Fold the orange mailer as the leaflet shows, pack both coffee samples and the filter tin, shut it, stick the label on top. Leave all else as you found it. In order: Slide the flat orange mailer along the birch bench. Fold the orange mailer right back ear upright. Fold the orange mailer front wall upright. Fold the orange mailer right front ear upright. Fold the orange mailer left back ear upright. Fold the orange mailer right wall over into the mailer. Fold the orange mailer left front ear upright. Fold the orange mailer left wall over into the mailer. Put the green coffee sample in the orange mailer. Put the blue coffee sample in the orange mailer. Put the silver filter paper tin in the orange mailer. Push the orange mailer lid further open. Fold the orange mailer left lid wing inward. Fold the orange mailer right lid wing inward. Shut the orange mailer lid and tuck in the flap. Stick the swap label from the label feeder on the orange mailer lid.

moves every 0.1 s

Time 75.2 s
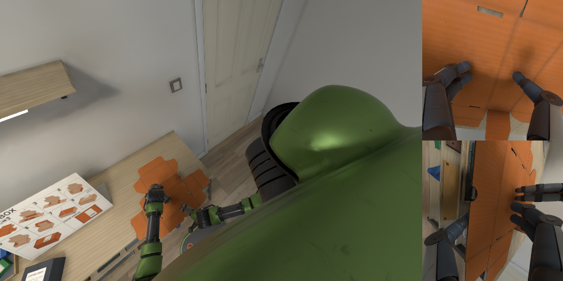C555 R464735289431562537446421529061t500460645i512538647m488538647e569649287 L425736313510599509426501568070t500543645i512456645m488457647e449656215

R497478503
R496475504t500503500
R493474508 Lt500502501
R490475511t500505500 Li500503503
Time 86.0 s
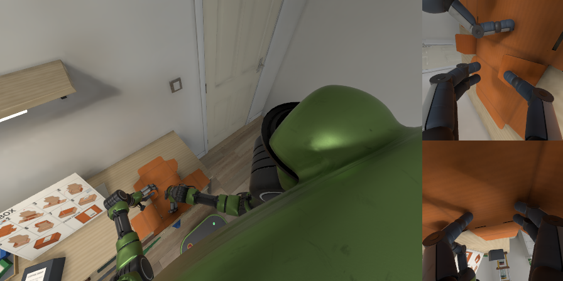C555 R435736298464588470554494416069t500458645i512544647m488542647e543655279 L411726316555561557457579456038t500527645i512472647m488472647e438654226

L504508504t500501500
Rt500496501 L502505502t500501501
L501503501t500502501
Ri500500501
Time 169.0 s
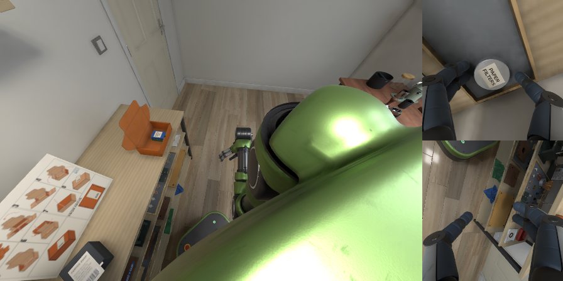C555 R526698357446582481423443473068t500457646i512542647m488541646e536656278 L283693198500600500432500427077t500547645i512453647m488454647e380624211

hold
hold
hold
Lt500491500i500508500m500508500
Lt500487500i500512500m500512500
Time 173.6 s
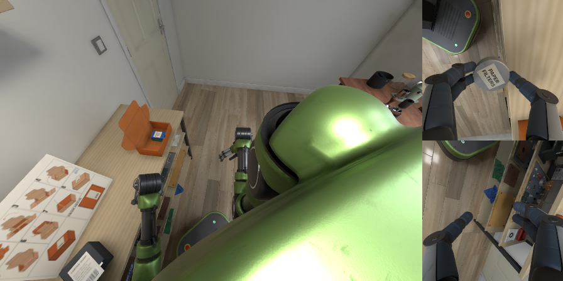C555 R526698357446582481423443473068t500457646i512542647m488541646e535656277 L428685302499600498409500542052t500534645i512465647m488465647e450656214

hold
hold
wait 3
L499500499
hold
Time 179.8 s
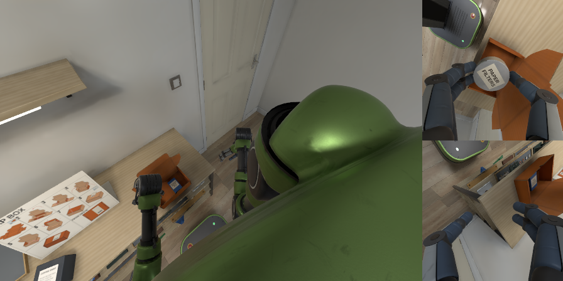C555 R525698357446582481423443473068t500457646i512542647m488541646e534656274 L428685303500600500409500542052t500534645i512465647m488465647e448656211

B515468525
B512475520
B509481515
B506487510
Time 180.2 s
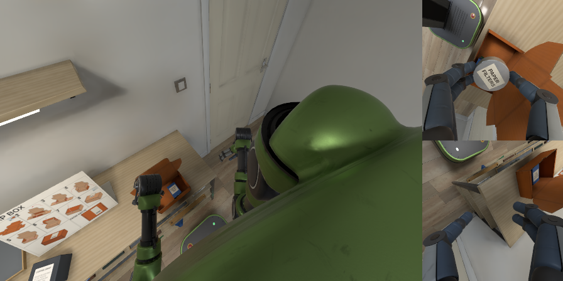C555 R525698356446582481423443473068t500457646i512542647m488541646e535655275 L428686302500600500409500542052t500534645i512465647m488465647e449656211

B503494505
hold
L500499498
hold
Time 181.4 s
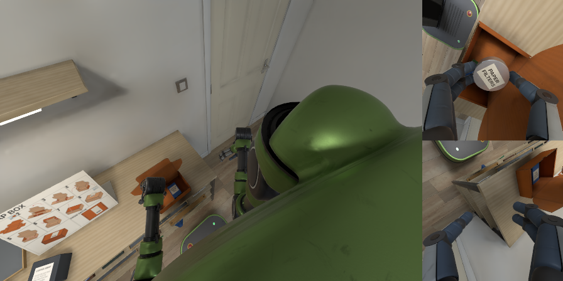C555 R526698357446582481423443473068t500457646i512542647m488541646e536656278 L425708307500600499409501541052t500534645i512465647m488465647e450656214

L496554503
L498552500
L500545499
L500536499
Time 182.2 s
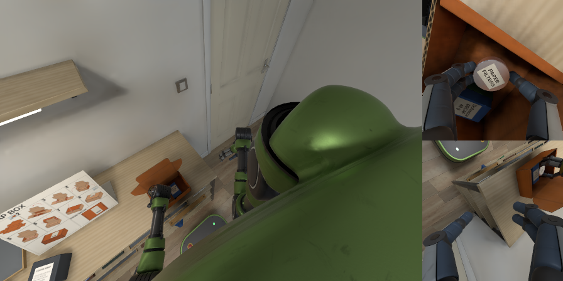C555 R526698357446582481423443473068t500457646i512542647m488541646e535656277 L424735307500600500409500541052t500534645i512465647m488465647e449655218

L500509499
L500504499
hold
L500500499
hold
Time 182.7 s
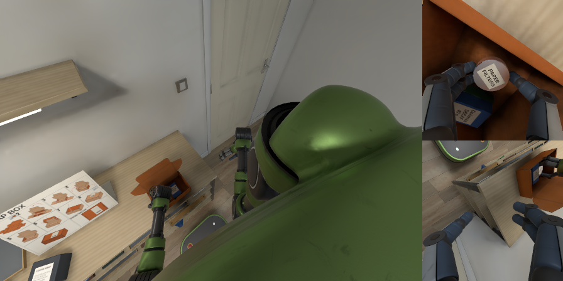C555 R526698357446582481423443473068t500457646i512542647m488541646e535656277 L424737307500600500409500541052t500534645i512465647m488465647e449655218

hold
L500499499
hold
hold
hold
L500499498
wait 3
R488498497500504499500t500505500i500495500m500496500 L500500499t500496500i500504500m500504500
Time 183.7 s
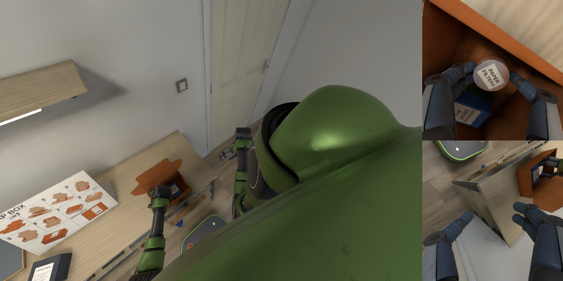C555 R525698357446582481423443473067t500457646i512542647m488541646e535656277 L424737307500600500409500541052t500534645i512465647m488465647e449655218

R475497496500508499500 Lt500499500i500501500m500501500
R465496495500511499500t500500499i500499500m500499500 Lt500501500i500498500m500499500
R463496495500512499500t500506499i500495500m500494500 L500497499t500503500i500497500m500497500
R463496494500513499500t500501500i500499500m500499500 L500490499t500504500i500496500m500496500
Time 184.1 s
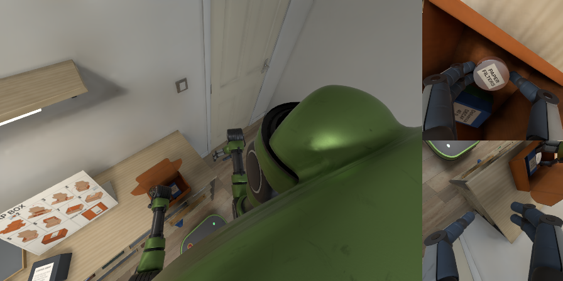C555 R513697356445583488419444483058t500462645i512537647m488537647e536655275 L424736307500600500409500541056t500536645i512463647m488463647e449655218

R463495494501513499500t500507500i500495500m500495500 L500483499t500507500i500494500m500494500
R463494494502512500500t500499500i500501500m500501500 L500472499i500496500m500496500
R463494494503512500500i500501500 L500464499
R463494493503512500500 L501458499
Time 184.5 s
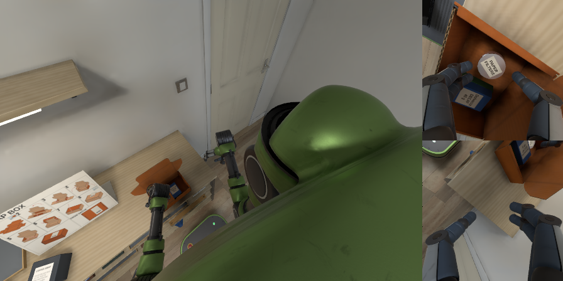C555 R500696355446584499416446495057t500463645i512537647m488536647e538655272 L424726307500600500409500541067t500542645i512459647m488459647e450655216

R464493492504512501500 L500458499501498499500
R464492491504512502500 L500466499506491495500
R465491491505512502500 L500476498512483490500
R465491491505512502500 L499485497518474486500
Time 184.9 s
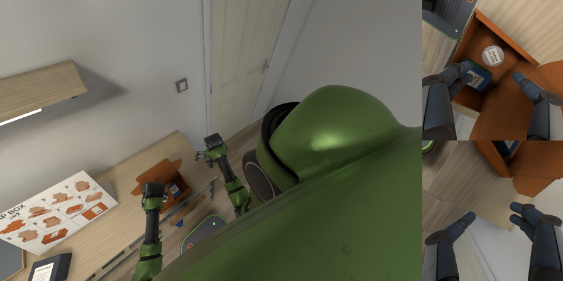C555 R487693352446583512417445505058t500462645i512537647m488537647e540655271 L424715307507599510404504529067t500543645i512459647m488459647e450656212

R466490490505513503500 L499491498522468482500
R466489490505513504500 L498495497524464479500
R467489489505513504500 L497496496524461477500
R468488488505512505500 L497496495524458476500
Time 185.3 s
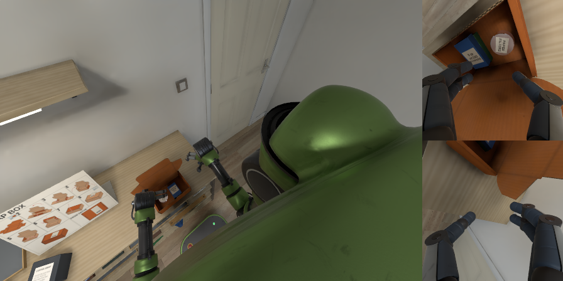C555 R475689349446580526420441514058t500462645i512537647m488537647e543655271 L424713308520588544404527489067t500543645i512459647m488459647e452655203

R469487487505512505500 L497496495523457474500
R470486486505513506500 L496496493522456473500
R470485486504513507500 L495495492521455472500
R471484485504513507500 L494495490519455470500
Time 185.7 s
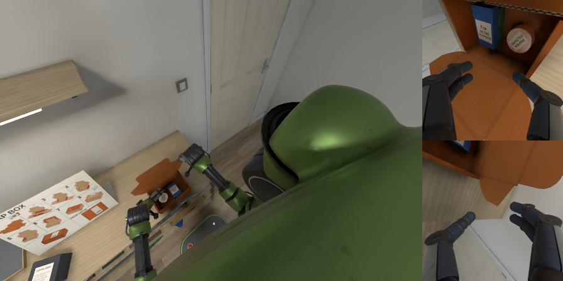C555 R463684345446574540428435523058t500462645i512537647m488537647e544655273 L422711306513566574436563455067t500543645i512459647m488459647e457654194

R472483484503512507500 L493495489518455469500
R472483484503512508500 L493496487516455468500
R472484484502511508500 L493496487515455468500
R472485485502511508500 L492497486512455466500
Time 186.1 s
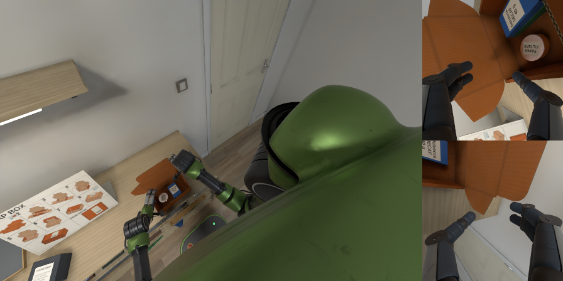C555 R453678340446567550438428530058t500462645i512537647m488537647e543655276 L419709302489549587495587451067t500543645i512459647m488459647e462652187

R473486485501510508500 L492498486510455465500
R472489487501509508500 L492500485509456464500
R471492488500509508500 L493501485507456464500
R470495490500509508500 L493501485505457463500
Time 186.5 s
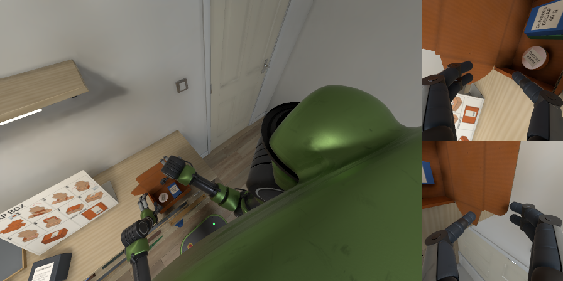C555 R443675336447562558449422537058t500462645i512537647m488537647e539656279 L415709297464551578556579474067t500543645i512459647m488459647e465650183

R470497491500508507500 L494501485504457463500
R470500492499507507500 L496501486502458463500
R470502492499506506500 L497501486501459463500
R471503492498505506500 L498500487500460463500
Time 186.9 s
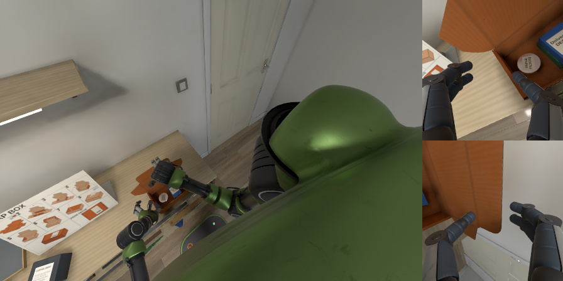C555 R432675333447558562459419541058t500462645i512537647m488537647e533656282 L413710292456569558588544515067t500543645i512459647m488459647e467650184

R473503492498505505500 L499500488499464465500
R482502494 L500500491499475476500
L501500495
R499499499500500501500
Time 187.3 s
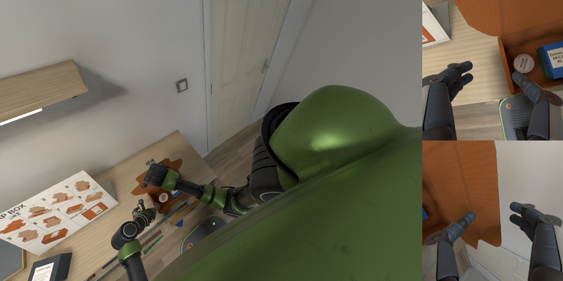C555 R426676332448557563464418544058t500462645i512537647m488537647e528655283 L413710289462581545589520540067t500543645i512459647m488459647e468651186

hold
hold
hold
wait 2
L501500501
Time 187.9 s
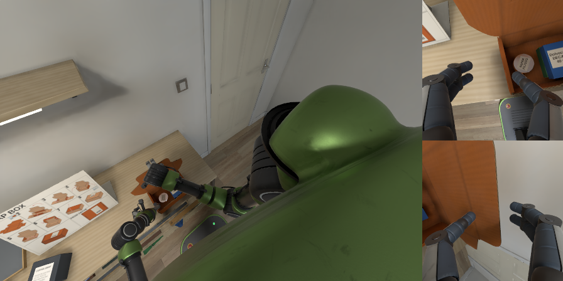C555 R426676332447557563464418544058t500462645i512537647m488537647e528655283 L413710289462581545589520540067t500543645i512459647m488459647e468651186

hold
hold
hold
R501504499 L496508496
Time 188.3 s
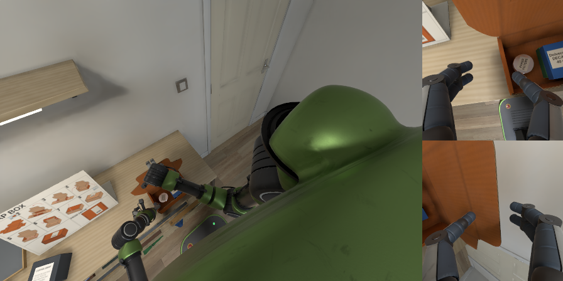C555 R426676332447557563464418544058t500462645i512537647m488537647e528655283 L413711289461580545589520540067t500543645i512459647m488459647e467651186

R502509498 L491516494
R502516498502500501500 L492520494
R501520499504500503500 L496518497
R500518501508500507500 L500514498500499500500
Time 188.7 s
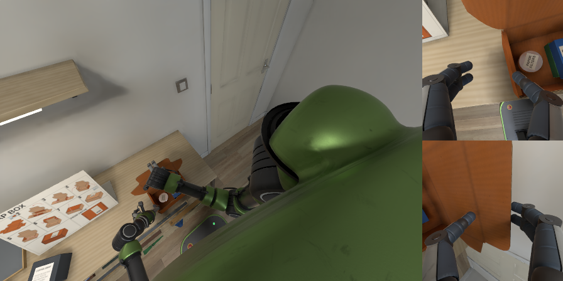C555 R426681332446554565466416541058t500462645i512537647m488537647e530655282 L410717288462581545589520540067t500543645i512459647m488459647e468651188

R500513502512500510500 L501510499
R502507499516500513500 L501506499
R504504496518500515500 Lt500501501
R506503494520500517500
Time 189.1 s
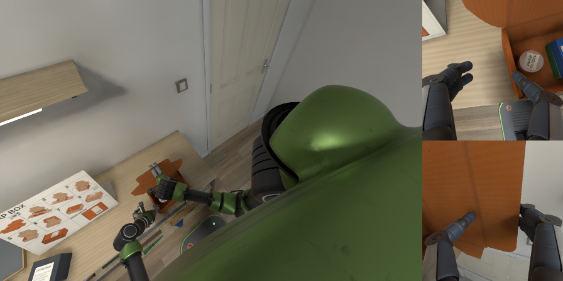C555 R425684332440531574480405524058t500462645i512537647m488537647e539656280 L410718288462580546589519541066t500541645i512459647m488459647e467651189

R506504494521499518500 Lt500502501
R506505493521499518500
R506507493522499518500i500499500
R505508494522500518500t500500501 Lt500503501
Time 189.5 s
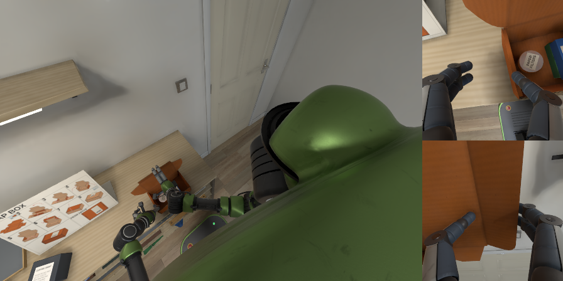C555 R428685330436497577502400498059t500462645i512538647m488538647e547655280 L410718288462580546589519541066t500541645i512459647m488459647e467651189

R505510494522500518500m500498500
R505511494521500517500
R505513494519500516500i500498500m500497500 Lt500504501
R505515493515499513500i500497500
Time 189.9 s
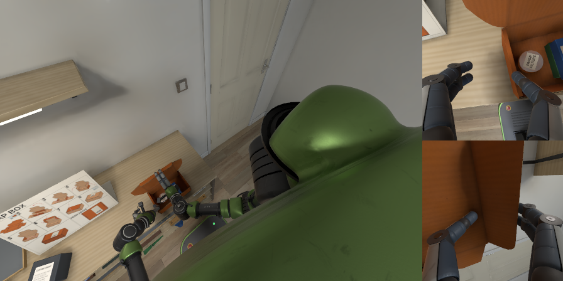C555 R430688327440467573521406474057t500465645i512539647m488539647e546655281 L410718288462580546589519541066t500542646i512459647m488459647e467651189

R505518493510499509500t500496501i500497499 Lt500504500
R506519493505500504500t500496500i500496499m500496499
R506520494501501500500t500499500i500495499m500495499 Lt500504500
R505520495496501496500m500494499
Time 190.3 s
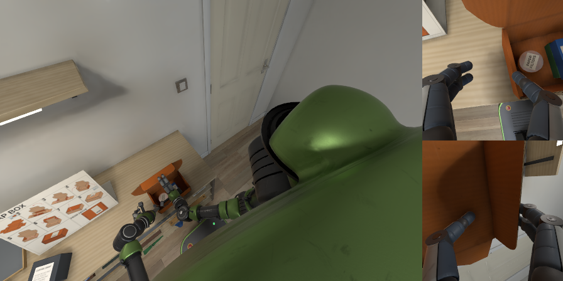C555 R432694324441460570526408469060t500461646i512538646m488538646e543655281 L410718288462580546589519541067t500542645i512459647m488459647e467651189

R504520496492501493500i500495500
R503519498489501491500
R502518499488501490500i500495500
R501516501486501488500m500495500
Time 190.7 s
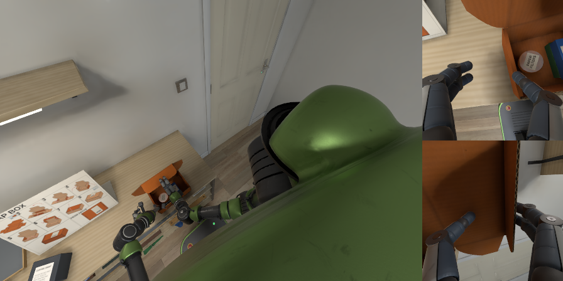C555 R433701323438476574516403482060t500461646i512538647m488538646e545655282 L410718288462580546589519541067t500542645i512459647m488459647e467651189

R500515501484501486500i500494500m500494500
R499513503484500486500
R499511503486500488500
R499508503489500491500i500494499
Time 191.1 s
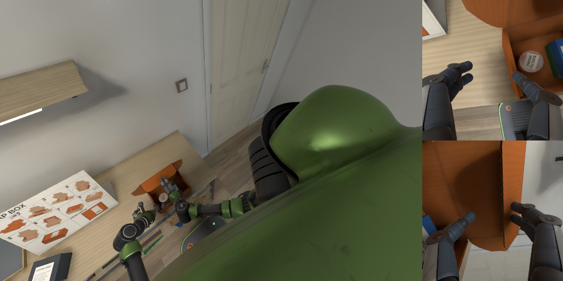C555 R432706323436499577501400499059t500461646i512537647m488537647e547655281 L410718288462580546589519541067t500542645i512459647m488459647e467651189

R499505502492500494500 Lt500504501
R499503502
Rm500495499
R500502501499501498500
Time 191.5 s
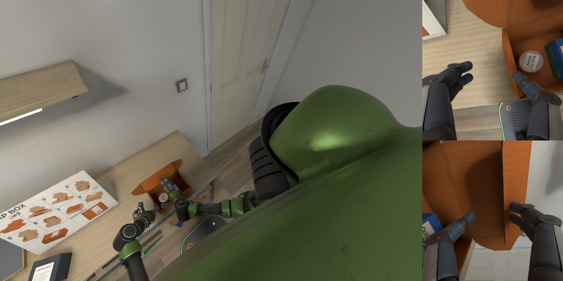C555 R432707323436505576498400504057t500461646i512536646m488536646e548655281 L410718288462580546589519541067t500543646i512459647m488459647e467651189

hold
Ri500497500
R499500502m500497500 Lt500505500
hold
R500499501t500504500i500498500m500498500 Lt500498500i500504500m500504500
R505494496t500512499i500500501m500500501 Lt500489500i500512500m500512500
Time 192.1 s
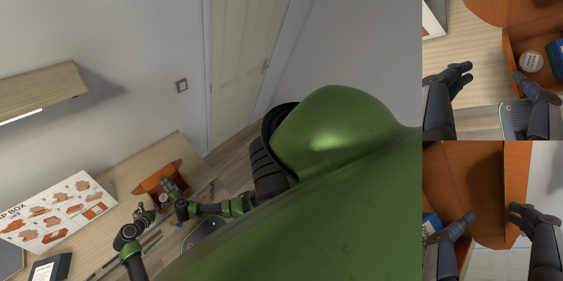C555 R432707323436505577497400504056t500462646i512535646m488535646e548655281 L410718288462580546589519541066t500542646i512459647m488459647e467651189

R510487490t500512499i500501500m500501500 Lt500488500i500512500m500512500
R515481483t500512500 Lt500488500i500512500m500512500
R520478479t500501500i500497500m500497500 L499502499t500488500i500513500m500512500
R530480480t500501499i500494499m500494499 L499490500t500488500i500511500m500511500
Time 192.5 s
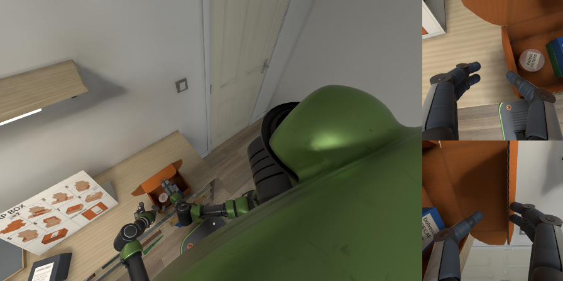C555 R437701318436506577496400505045t500475645i512537647m488537647e554654282 L410719287462581545589520541039t500530646i512474647m488473647e467651189

R539484486499502499500t500503498i500492499m500492499 L500478500500501501500t500495500i500506500m500506500
R540488506495507494500i500493499m500493499 L496472499501506504500t500494500i500503500m500504500
R534491528490513488500t500505499i500494500m500494500 L490471498501511507500t500497499i500503499m500503499
R528492542485516484500t500500502i500498501m500498501 L485471498502515509500t500492497i500507498m500506498
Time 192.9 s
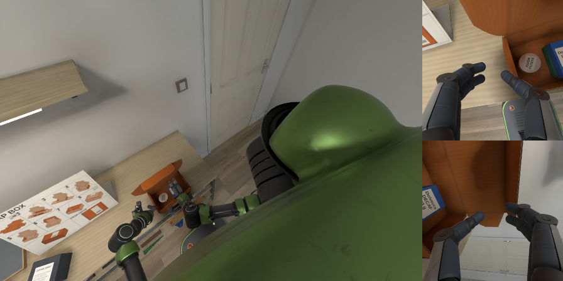C555 R450696319442515580490401511034t500478644i512529646m488529646e564651284 L408711287461579548591523535024t500522646i512480647m488481647e468651189

R524493544480516484500t500501502i500491501m500491501 L482472499502517509500t500498500i500501500m500501500
R519492542476514487500t500499501i500497500m500499500 L482474502503518509500m500499501
R514492541473511490500t500512496i500490498m500490498 L482475505503519509500i500497501
R509492540471506495500t500502500i500497500m500496500 L482478508503520509500
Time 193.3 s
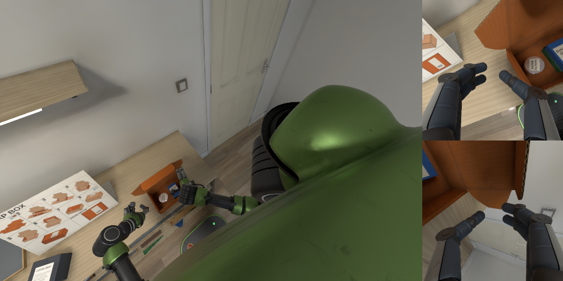C555 R459695334462546580478411540026t500480645i512523646m488523646e559652275 L403701288465573559593533516021t500520645i512482647m488482647e469652194

R504492540470501500500t500505499i500495499m500495499 L482480511503521509500m500499500
R500493539470495506500t500512496i500489497m500489497 L482484515503522508500
R497495538471491511500t500501500i500499500m500499500 L482487518503523508500
R496498535473486517500t500494502 L483492521503524508500
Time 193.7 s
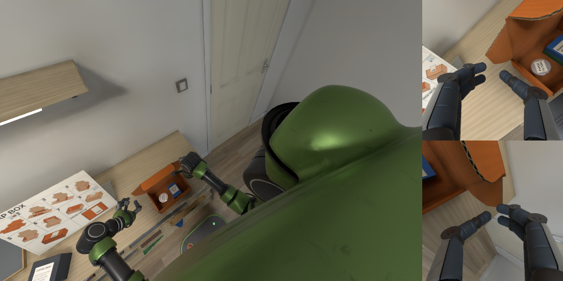C555 R459693347456570556479431569007t500490642i512514644m488515644e545655273 L396695294475567570590542492022t500520645i512481647m488481647e461655202

R495500531475484521500i500505502m500504502 L485495522503523507500
R495503524478484523500m500502501 L488500522503522505500
R495507516481485522500 L493504521501520503500
R493513504485488513500 L501511518498516499500
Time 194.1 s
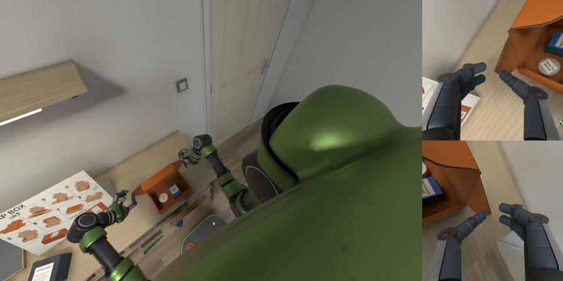C555 R457694356430567525480448583021t500481645i512519646m488519646e535656282 L392694301491563577582549469022t500520645i512481647m488481647e450656211

R490517496489490504500 L508516514495512496500
R490517491492493497500 L510517510494508495500
R491514492494495496500 L508514506495506496500
R495509494496497497500 L506509504496503497500
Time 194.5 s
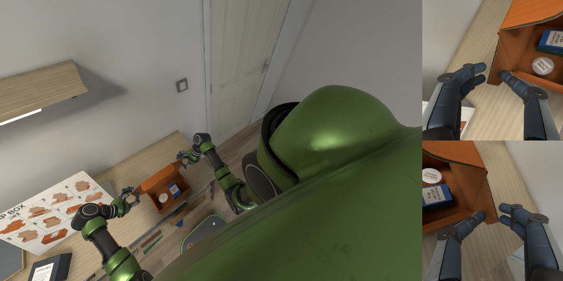C555 R453700354427568510472458586021t500480645i512519646m488519646e531655288 L395700306504568573579543456022t500520645i512481647m488481647e444655216

R497506496498498498500 L504505502498502498500
hold
hold
hold
hold
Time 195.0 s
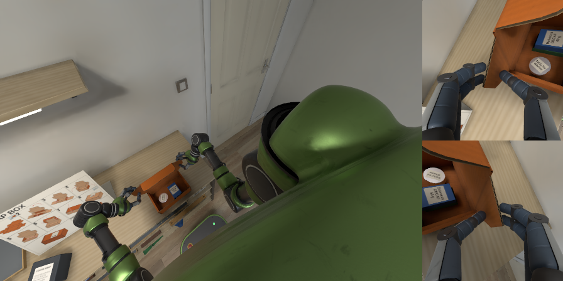C555 R452702353428569507470460586021t500480645i512519646m488519646e531655290 L396702307507569572579540454022t500520645i512481647m488481647e443655217

hold
hold
R500499499
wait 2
Rt500504500i500496500m500496500 Lt500495500i500505500m500505500
hold
Rt500504500i500496500m500496500 Lt500495500i500505500m500506500
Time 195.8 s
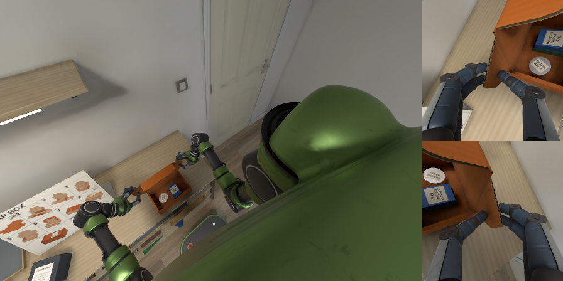C555 R452702353428569507470460586015t500484645i512516646m488516646e531655290 L396702307507569572579540454014t500516646i512485647m488485647e443655217

Rt500504500i500496500m500496500 Lt500495500i500506500m500506500
Rt500504500i500496500m500496500 Lt500495500i500505500m500506500
Rt500504500i500496500m500496500 Lt500495500i500506500m500506500
Rt500504500i500496500m500496500 Lt500499500i500506500m500506500
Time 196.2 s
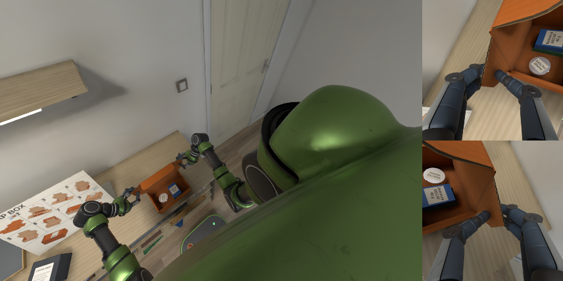C555 R452702353428569507470460586006t500488645i512512646m488511646e531655290 L396702307507569572579540454004t500512646i512491647m488491647e443655217

Rt500504500i500496500m500496500 Lt500501500i500506500m500506500
Rt500504500i500496500m500496500 Lt500495498i500503498m500503498
Rt500499500i500495500m500501500 Lt500488495i500506496m500506496
Rt500503499i500498499m500497499 Lt500482492i500509495m500509495
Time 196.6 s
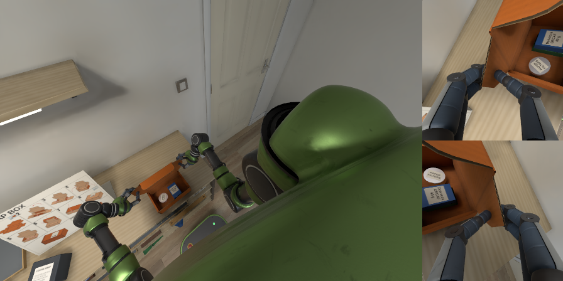C555 R452702353428569507470460586003t500489646i512509647m488510647e531655290 L396702307507569572579540454000t500510645i512492646m488493647e443655217

Rt500509496i500494497m500493497 Li500511495m500511495
Rt500516492i500490495m500488495
Rt500516492i500489495 Li500512494m500512494
R503499496499504500500i500489495m500488495 L503499496500496499500
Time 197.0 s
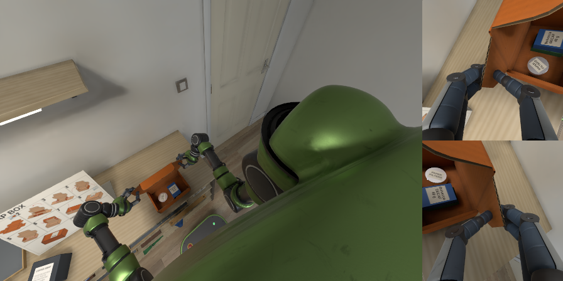C555 R452702353428569507470460587000t500492644i512508646m488509646e531655290 L396702307507569572579540454000t500509645i512493646m488493646e443655217

R507499490498512499500 L508500492499488498500
R510499485494520498500 L514500489497480494500
R510499482489527497500 L517499488494473490500
R507499480484531498500 L519499490494469485500
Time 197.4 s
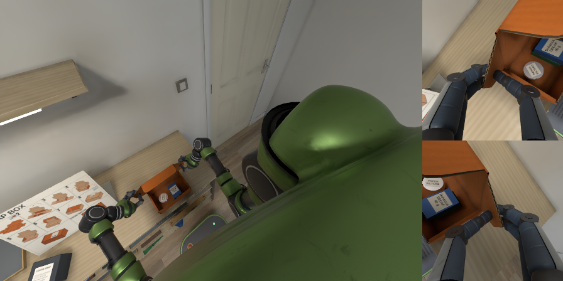C555 R455702348434572518492469595000t500492644i512507645m488509647e535656282 L400702303494573568592531474000t500508645i512494645m488492647e449656212

R503500479481533499500 L519500493496467482500i500510496m500514494
R499501479481534502500t500513494i500491496m500486494 L520501497500465481500
R497501479482535506500 L521501499503464481500
R495501479484537509500 L522501501505463483500
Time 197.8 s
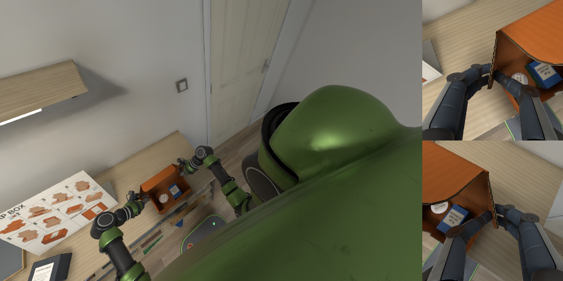C555 R455702342442576528534491594000t500493644i512507646m488508646e541655273 L406702302483576563598509516000t500508644i512493646m488493646e458655203

R494501478486537511500 L522501503508463485500
R492502480490536511500 L520502504510464488500
R491502483494534512500 L518502505511467492500
R493503485498529512500i500490496m500489496 L516503504511472496500m500511495
